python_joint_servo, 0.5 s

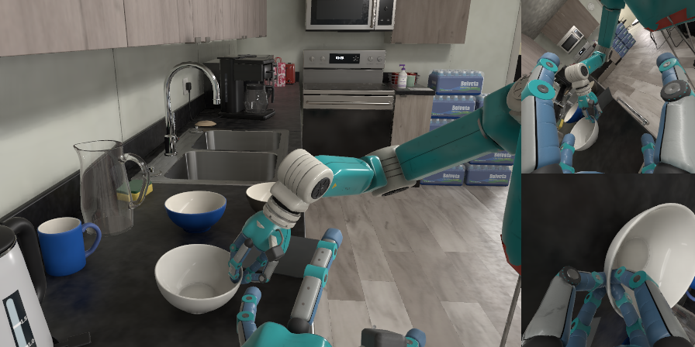R joints 39 42 -40 108 -144 83 -88, 523 -219 54, 51 7 -86, 69 -63 36, 3, tips 0 -7 118, 8 0 122, 0 9 121, -9 0 122. L joints 33 25 -11 92 -61 90 -152, 401 103 221, -35 -93 -7, -94 35 1, 126, tips 0 73 123, 73 0 123, 0 -73 123, -73 0 123. Torso joints 540. Camera 433 417 456, 8 -95 -31, -100 -8 0
right.servo_j([0.675, 0.727, -0.696, 1.890, -2.512, 1.456, -1.543])
right.gripper.move(0.003)
right.move_thumb(0.000, -0.007, 0.118)
right.move_index(0.008, 0.000, 0.122)
right.move_middle(0.000, 0.009, 0.121)
right.move_ring(-0.009, 0.000, 0.122)
left.servo_j([0.570, 0.442, -0.192, 1.610, -1.058, 1.569, -2.658])
left.gripper.move(0.126)
left.move_thumb(0.000, 0.073, 0.123)
left.move_index(0.073, 0.000, 0.123)
left.move_middle(0.000, -0.073, 0.123)
left.move_ring(-0.073, 0.000, 0.123)
torso.move(0.540)

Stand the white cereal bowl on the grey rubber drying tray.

right.servo_j([0.672, 0.769, -0.633, 1.977, -2.472, 1.531, -1.529])
right.gripper.move(0.000)
right.move_thumb(0.000, -0.002, 0.115)
right.move_index(-0.014, 0.000, 0.106)
right.move_middle(0.001, -0.012, 0.107)
right.move_ring(0.011, 0.000, 0.110)
left.servo_j([0.569, 0.442, -0.192, 1.613, -1.059, 1.568, -2.657])
